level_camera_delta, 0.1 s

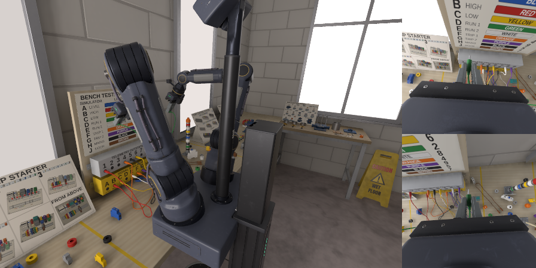R -182 246 1161, -43 87 25, 51 0 86, 11. L -364 243 851, -60 72 35, 50 0 87, 11. Base. Camera 679, 1 32 95, 100 -4 0

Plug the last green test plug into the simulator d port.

R507499500500500501489 L506497500500500501489 B498499500
